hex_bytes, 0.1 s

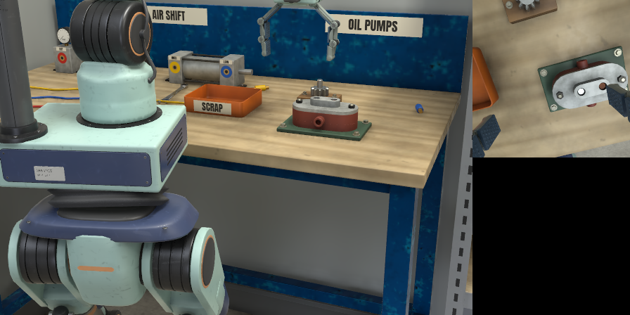R 130 333 1465, 0 100 0, 91 0 -41, 138. Camera 487, -1 36 93, 100 2 0

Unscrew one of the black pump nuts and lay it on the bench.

7E680884C8008008004A3
